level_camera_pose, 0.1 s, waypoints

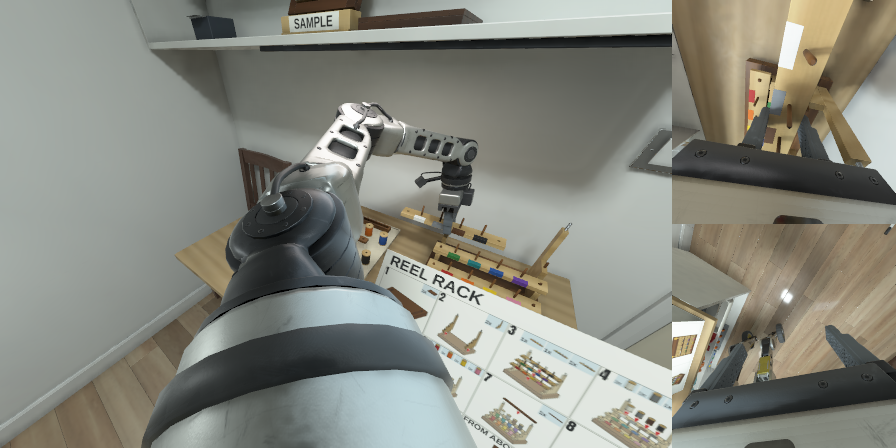R 395 296 -336, 0 100 0, 17 0 -99, 110. L 324 390 509, 14 98 -10, 58 0 82, 39. Base. Head 80 37. Camera 560, 0 60 80, 100 0 0
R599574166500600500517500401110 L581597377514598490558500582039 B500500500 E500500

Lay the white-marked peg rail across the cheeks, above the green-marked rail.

L583599377514598490558500582029
